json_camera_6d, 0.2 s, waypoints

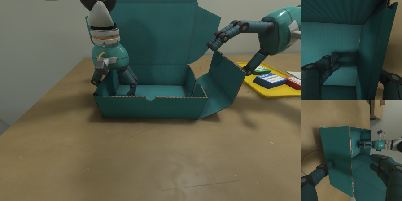R 176 -96 286, -82 41 39, -57 -64 -52, 86, tips 0 -53 145, 12 49 147, -12 49 147. L -103 -22 360, -2 77 64, -100 -3 1, 54, tips 0 37 145, 12 -35 147, -12 -35 147. Base. Head 0 40. Camera 235, 0 -77 -64
{"right": {"position": [0.176, -0.096, 0.286], "rotation": [-0.029, 0.650, -0.760, -0.565, -0.637, -0.524], "gripper": 0.086, "thumb": [0.000, -0.053, 0.145], "index": [0.012, 0.049, 0.147], "middle": [-0.012, 0.049, 0.147]}, "left": {"position": [-0.103, -0.022, 0.360], "rotation": [-0.026, 0.643, -0.765, -1.000, -0.030, 0.009], "gripper": 0.054, "thumb": [0.000, 0.037, 0.145], "index": [0.012, -0.035, 0.147], "middle": [-0.012, -0.035, 0.147]}, "base": [0.000, 0.000, 0.000], "head": [-0.001, 0.700]}

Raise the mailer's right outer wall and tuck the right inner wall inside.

{"right": {"position": [0.145, -0.112, 0.276], "rotation": [-0.028, 0.648, -0.761, -0.562, -0.640, -0.524], "gripper": 0.084, "thumb": [0.000, -0.050, 0.145], "index": [0.012, 0.050, 0.147], "middle": [-0.012, 0.050, 0.147]}, "left": {"position": [-0.103, -0.012, 0.367], "rotation": [-0.022, 0.639, -0.769, -0.999, -0.046, -0.010], "gripper": 0.063, "thumb": [0.000, 0.037, 0.145], "index": [0.012, -0.043, 0.149], "middle": [-0.012, -0.044, 0.149]}, "base": [0.000, 0.000, 0.000], "head": [-0.001, 0.700]}
